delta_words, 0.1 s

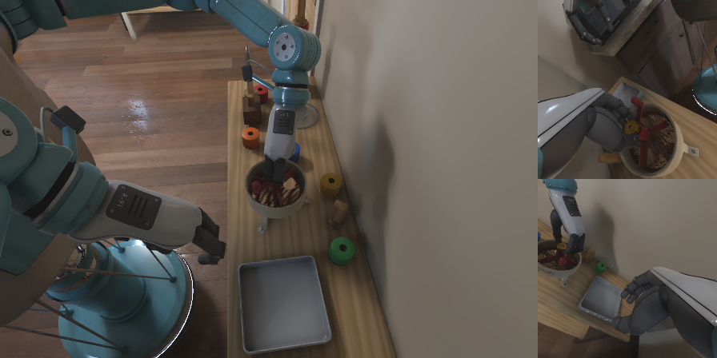R -110 343 137, 0 100 0, 99 0 -11, 36, tips 15 22 124, 24 72 126, 6 72 125. L 12 453 344, 0 100 2, 14 -2 99, 18, tips 13 -30 124, 24 -64 125, 6 -63 124. Base. Camera 586, -1 81 58, 100 1 0

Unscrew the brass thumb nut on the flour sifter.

R near 1 open 1t500499500i499500500m500500500 L left 1 up 1 near 1 ccw 24 close 15t505477492i498512496m500510496 B500500500
